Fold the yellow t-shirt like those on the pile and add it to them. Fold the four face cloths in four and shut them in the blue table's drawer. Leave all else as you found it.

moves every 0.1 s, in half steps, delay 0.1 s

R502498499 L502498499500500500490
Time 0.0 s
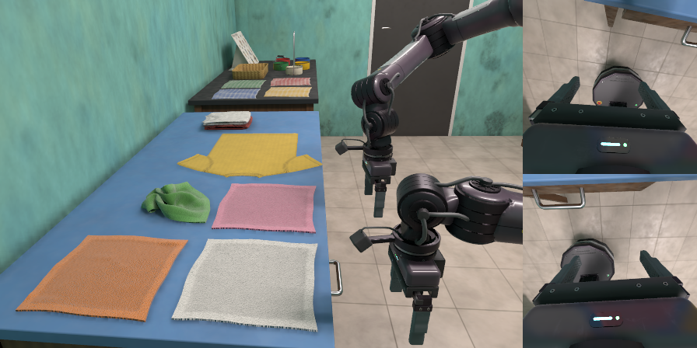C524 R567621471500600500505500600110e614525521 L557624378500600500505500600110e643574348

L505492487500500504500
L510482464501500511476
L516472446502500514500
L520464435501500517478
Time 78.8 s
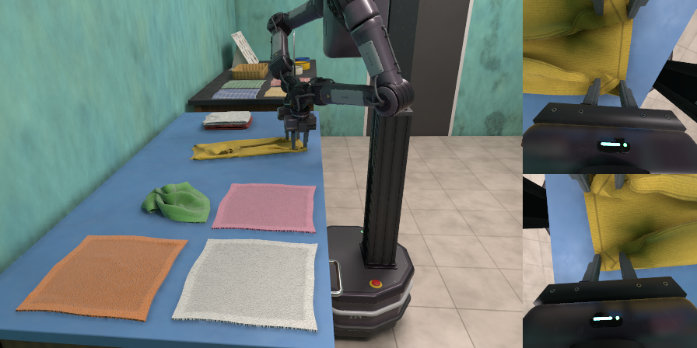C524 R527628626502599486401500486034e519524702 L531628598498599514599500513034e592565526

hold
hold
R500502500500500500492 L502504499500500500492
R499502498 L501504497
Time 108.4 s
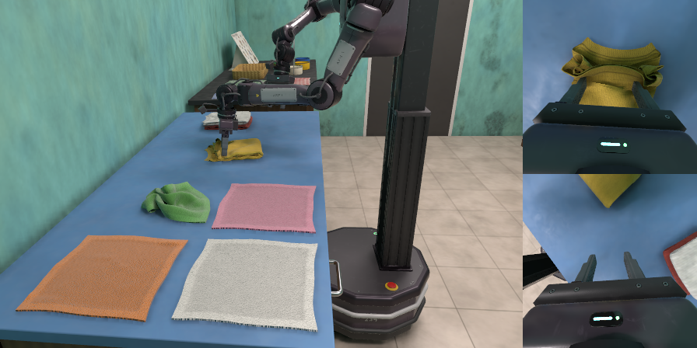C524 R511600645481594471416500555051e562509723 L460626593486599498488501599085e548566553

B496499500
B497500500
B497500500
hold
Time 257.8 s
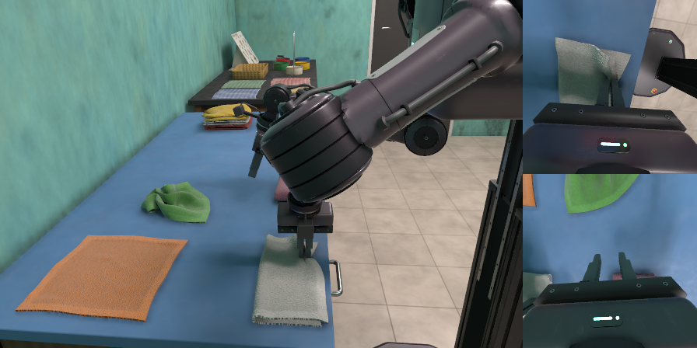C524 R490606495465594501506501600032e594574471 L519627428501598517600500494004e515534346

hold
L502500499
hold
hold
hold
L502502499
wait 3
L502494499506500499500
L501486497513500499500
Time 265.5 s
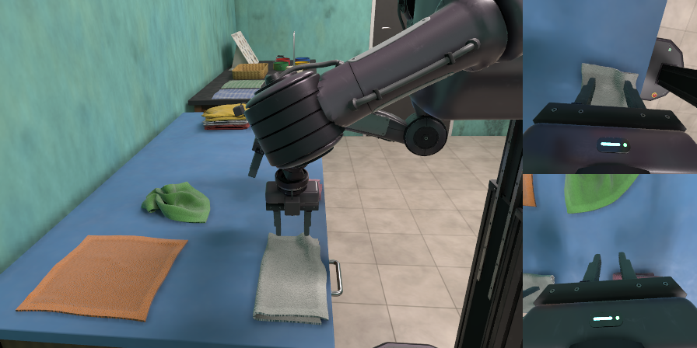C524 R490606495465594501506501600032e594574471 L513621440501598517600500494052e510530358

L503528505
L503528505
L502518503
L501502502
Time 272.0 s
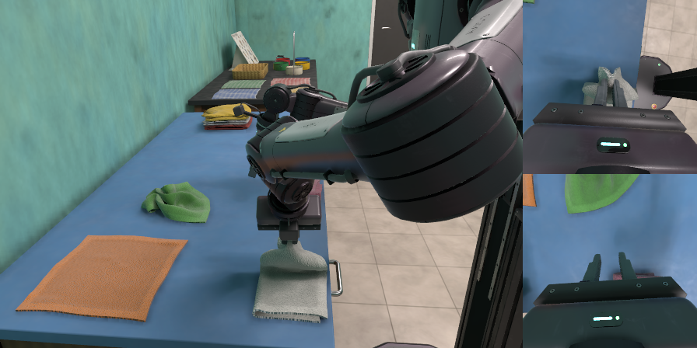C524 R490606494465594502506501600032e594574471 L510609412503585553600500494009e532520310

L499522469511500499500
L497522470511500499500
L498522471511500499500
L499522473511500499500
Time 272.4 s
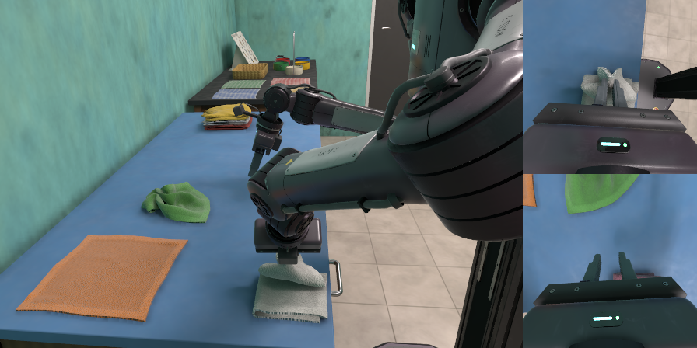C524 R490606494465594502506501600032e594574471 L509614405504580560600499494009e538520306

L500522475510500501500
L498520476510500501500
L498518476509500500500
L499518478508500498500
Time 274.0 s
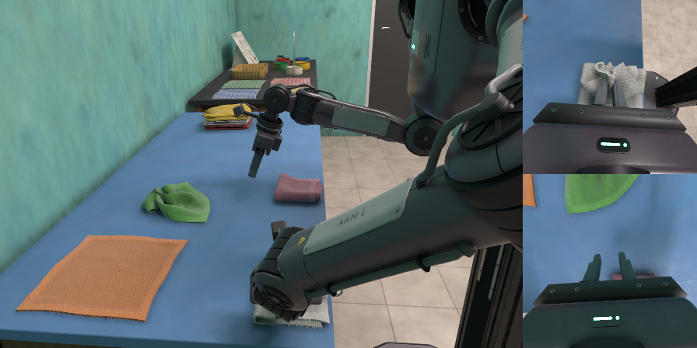C524 R490606494465594502506501600032e594574471 L508621394505561579600500493009e544522303

L501484493527500499500
L500486491529498498500
L501488490529498498500
L501490490527500499500
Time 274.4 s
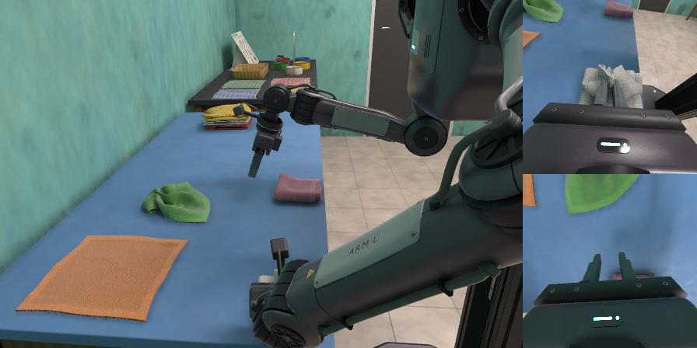C524 R490606494465594502506501600032e594574471 L508618392506543590600499494009e546525302

L501490490527500499500
L501492490524500498500
L501494490522500499500
L501494493520500498500
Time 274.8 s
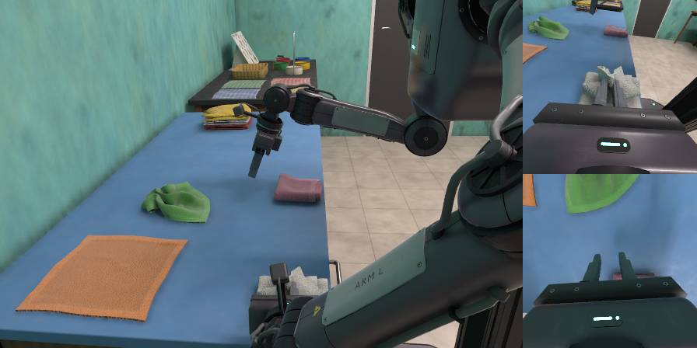C524 R490606494465594502506501600032e594574471 L507616389506526596600500494009e547529304

L502494495515500498500
L501496497509500500500
hold
hold
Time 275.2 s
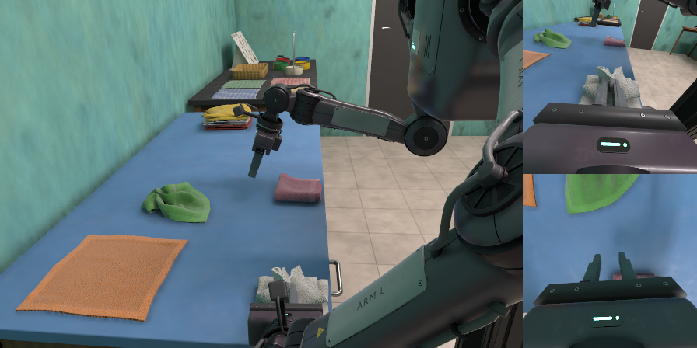C524 R490606494465594502506501600032e594574471 L507616388506518598600499494009e547532305

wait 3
L502498503
hold
hold
L504500503
hold
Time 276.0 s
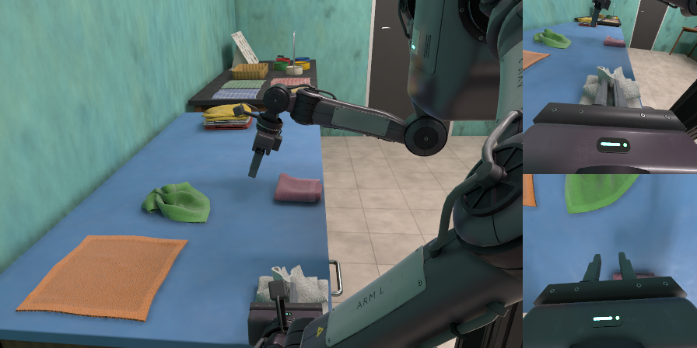C524 R490606494465594502506501600032e594574471 L507616388506518598600499494009e547532305

L503498501500500500517
L502498495
L501500490500500500521
L500500488
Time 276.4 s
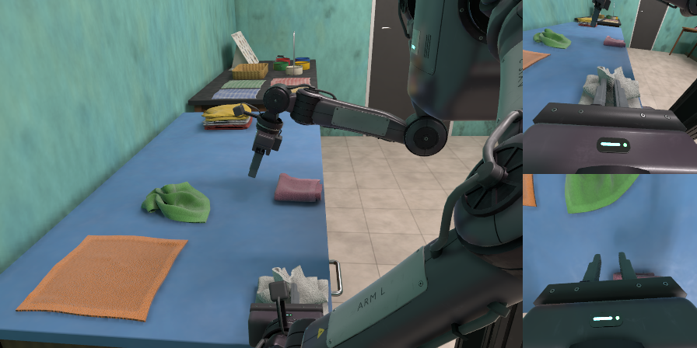C524 R490606494465594502506501600032e594574471 L507616387506518598600499494027e548532305

L501498486500500500507
L500496479
L500492475498500501500
L501492472494500501500
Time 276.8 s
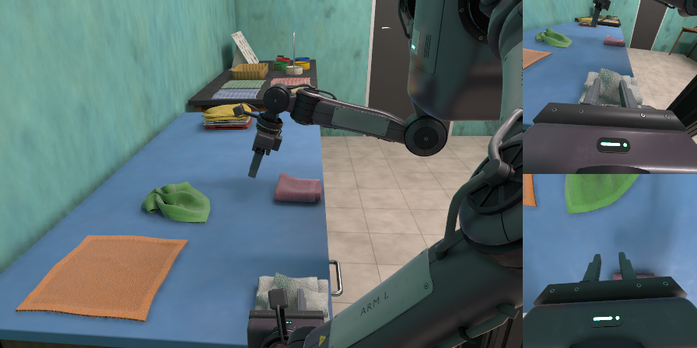C524 R490606494465594502506500600032e594574471 L507615383506518598600499494034e548530304

L501494472488500502500
L498490471483500503500
L499482469480500502500e501452481
L498474471478500501500
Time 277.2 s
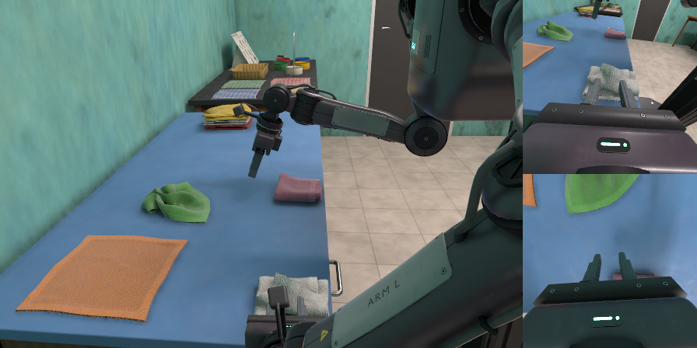C524 R490606494465594502506500600032e594574471 L507613376506530595600500494034e549522300

L499468478476500502500
L500466484476500502500
L499464489478502501500
L500468496480502502500
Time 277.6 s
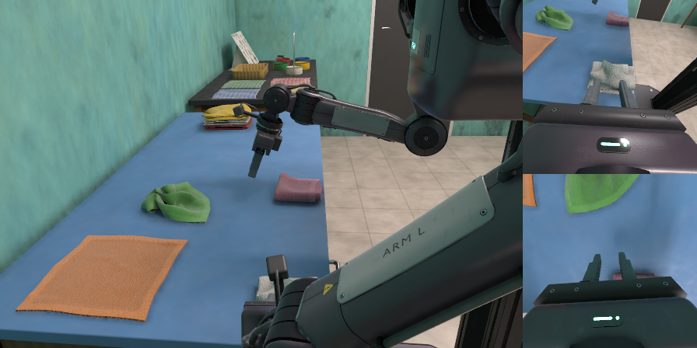C524 R490606494465594502506500600032e594574471 L506606372505546588600500494034e554512296

L501474497485500502500
L500484500491500500500
L501494502
hold
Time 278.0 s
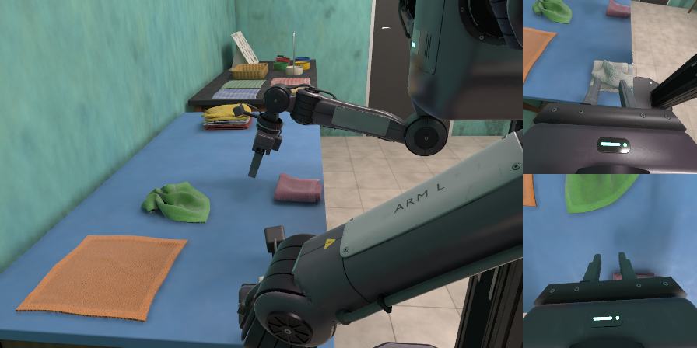C524 R490606494465594502506501600032e594574471 L506603371505553585600500494034e556509294

hold
L502496512494500501497
L504494523485500502494
L504494532480500502500
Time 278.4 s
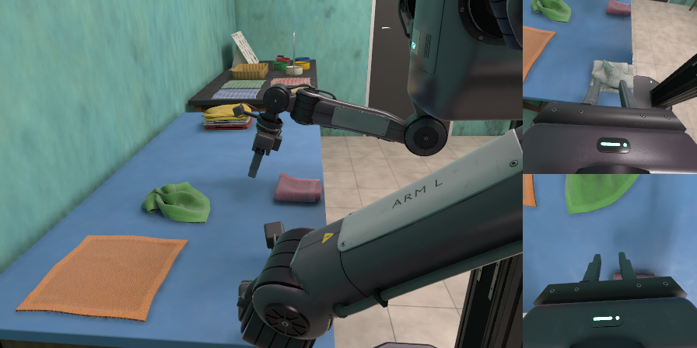C524 R490606494465594502506500600032e594574471 L506602373505557582600500494034e556508294

L504494537478500501490
L503496542476500502500
L504500544473500501495
L503502546471500502500
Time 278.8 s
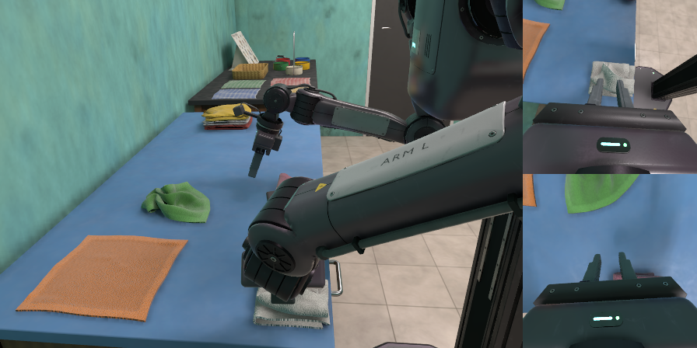C524 R490606494465594502506501600032e594574471 L506602382504571570600500494019e553508295

L504502548470500503496
L505504550467500502500
L503506551467502502495
L502510549469502501500e423514547
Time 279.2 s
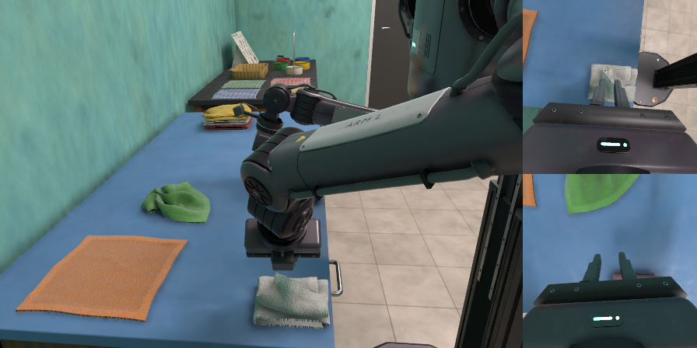C524 R490606494465594502506500600032e594574471 L507603393503586551600500493010e542512301

L503510546470500503500
L502512545470500503500
L503514542471500502496
L502514537474500503500
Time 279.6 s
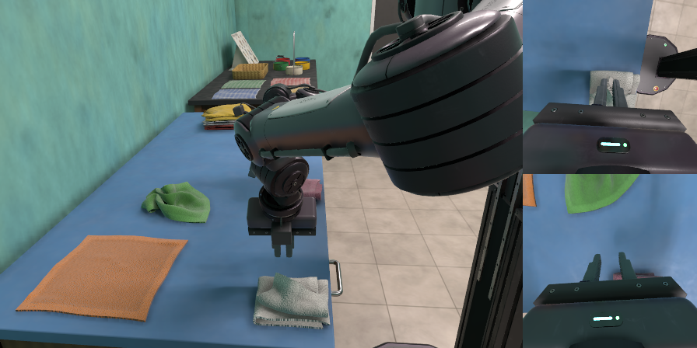C524 R490606494465594502506500600032e594574471 L506606402502595531600500493002e526515314

L502514533476500502495
L503516526479500500500
L503516519483500503500
L503510510489500501500
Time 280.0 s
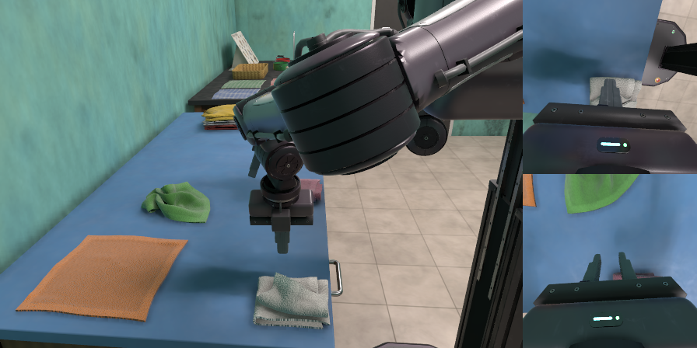C524 R490607495465594502506501600032e595574471 L507610408501599516600500493000e516518328

hold
hold
hold
hold
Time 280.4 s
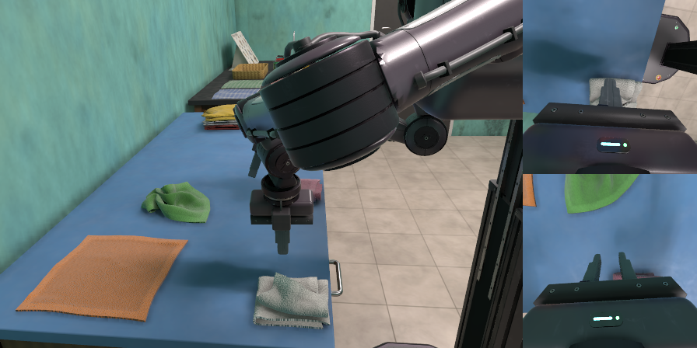C524 R490606494465594502506501600032e595574471 L507610408501599514600500493000e515518330

hold
L502500499
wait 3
L499510498
L498522497
L497526495
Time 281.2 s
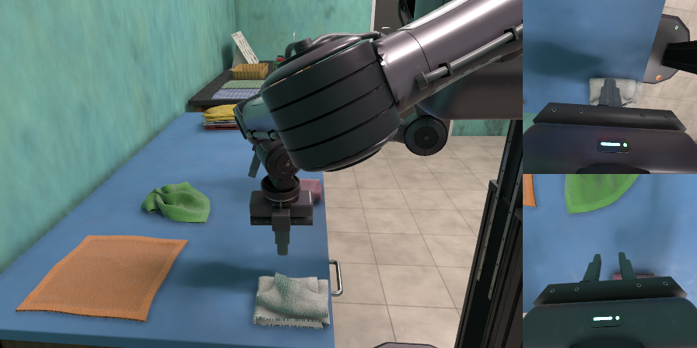C524 R490606494465594502506501600032e594574471 L506612408501599514600500494000e516520330

L495526496
L495526496
L497524495
L500514488
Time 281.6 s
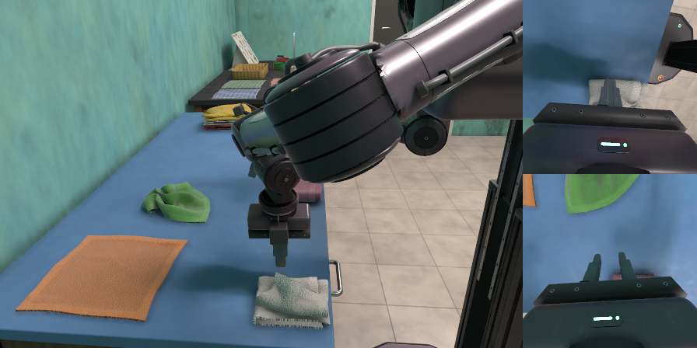C524 R490606494465594502506501600032e594574471 L505618407501599514600500494000e516522330

L505506481
L508502477
L508502477
L509500475
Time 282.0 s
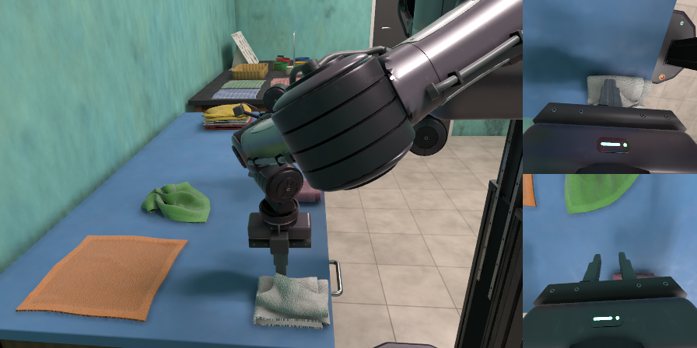C524 R490606494465594502506501600032e594574471 L506620403501599514600500493000e519522326

L512500473e511490478
L514500472e511488478
L511500475
L507500484
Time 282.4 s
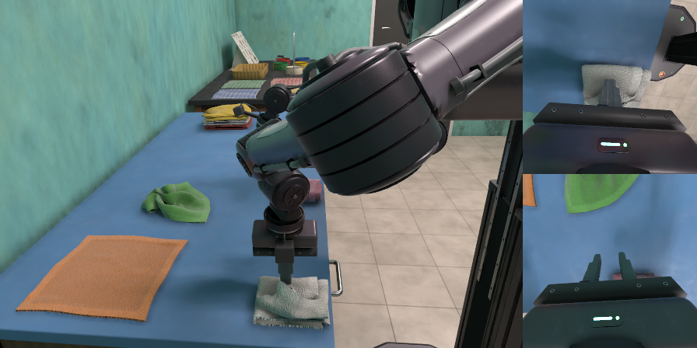C524 R490606494465594502506501600032e594574471 L508620397501599514600500493000e521520321

hold
L503498501
hold
hold
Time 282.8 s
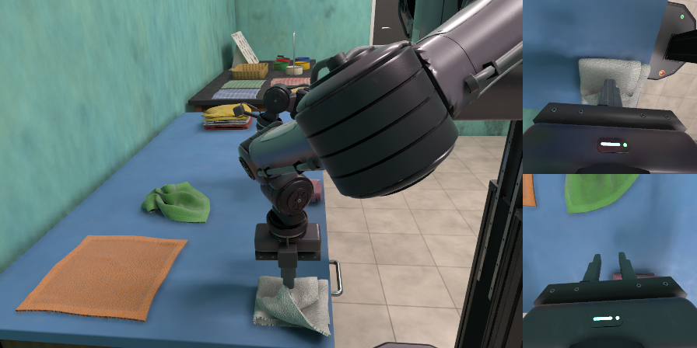C524 R490606494465594502506501600032e594574471 L509621396501599514600500493000e522520320

hold
hold
hold
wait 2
L501498490
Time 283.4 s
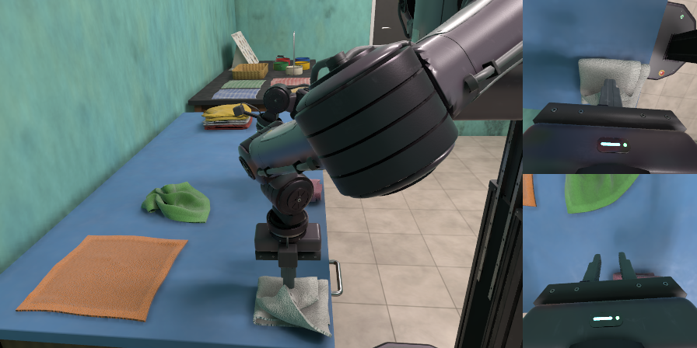C524 R490606494465594502506501600032e594574471 L508621396501599514600500493000e522520320

L500500479
L499500473
L501500472
L500498475
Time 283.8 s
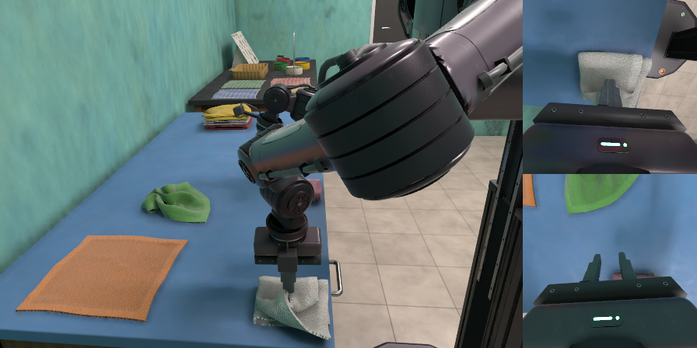C524 R490606494465594502506501600032e594574471 L508621391501599514600500493000e525519316

L501498477
L501500486
hold
hold
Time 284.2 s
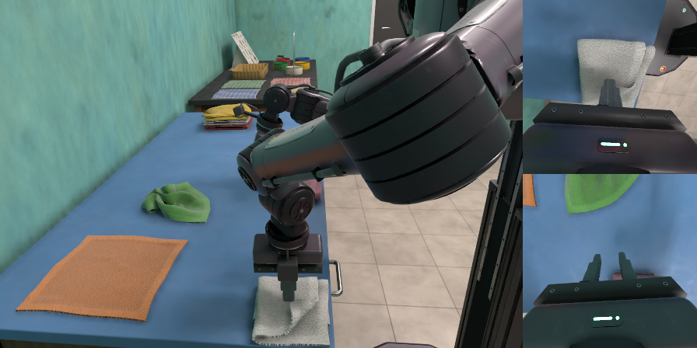C524 R490606494465594502506501600032e594574471 L508621387501599514600500493000e527518314

L501498502
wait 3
L500498500
hold
hold
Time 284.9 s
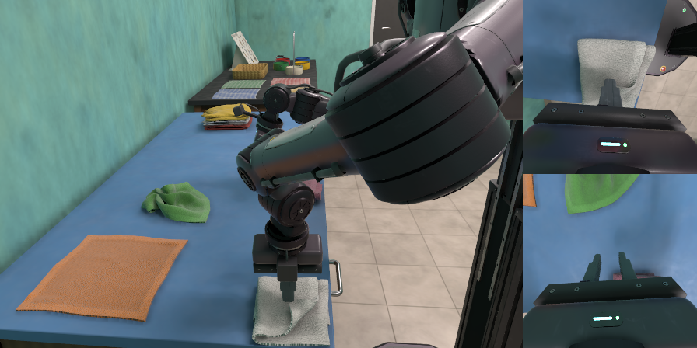C524 R490606494465594502506501600032e594574471 L508621387501599514600500493000e527518314

hold
L510498494500498500500
L519498485
L522500481
L522500481
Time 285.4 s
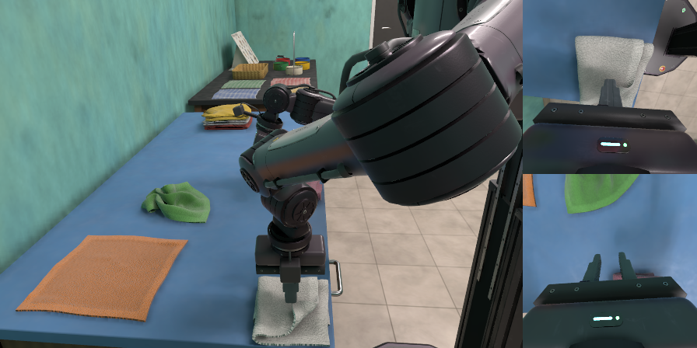C524 R490606494465594502506501600032e594574471 L510620385501599514600500494000e529517312

L522500481
L520500482
L520500482
L520496482
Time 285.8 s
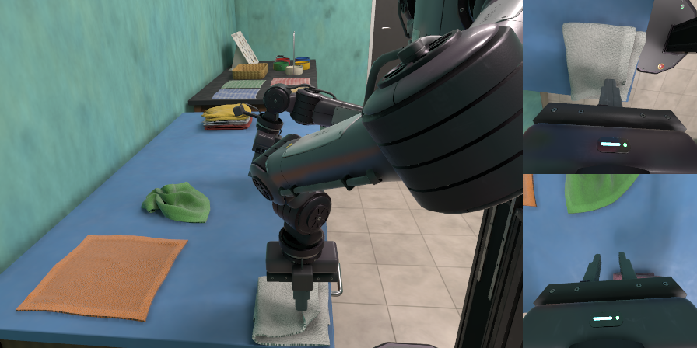C524 R490606494465594502506501600032e594574471 L514621381501599514600500494000e533516308

L518488483
L516476484
L512462489
L506454494
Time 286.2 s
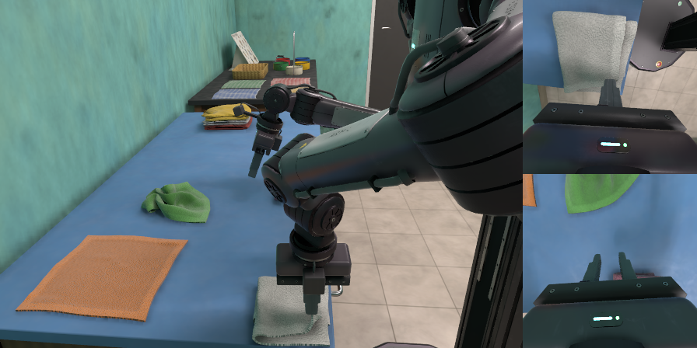C524 R490606494465594502506501600032e594574471 L518617377501599514600500494000e538513304

L502456499
L501462502
L502478503
hold
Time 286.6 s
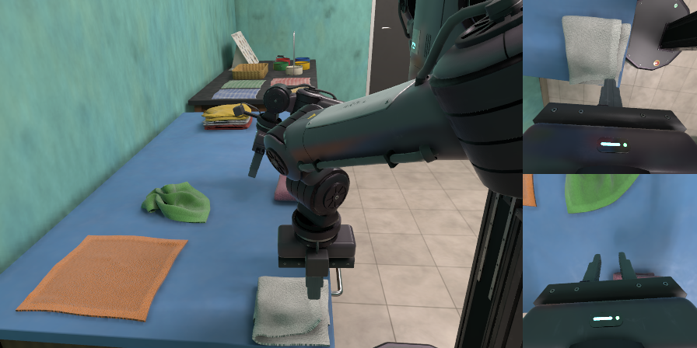C524 R490606494465594502506501600032e594574471 L518608376501599514600500494000e539511302

hold
hold
L494502497498500501510
L484508495497500499517e484496509
